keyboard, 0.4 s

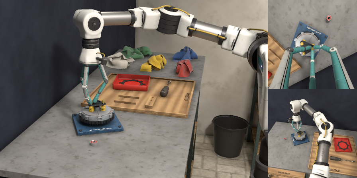R -146 503 1270, 0 100 0, -98 0 -21, 8, tips 0 -10 200, 9 5 200, -9 6 200. Base. Camera 609, 1 34 94, 100 -2 0

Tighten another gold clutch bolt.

> e50 x8 thumb 0 10 -5 index -15 -8 -7 middle 12 -8 -6
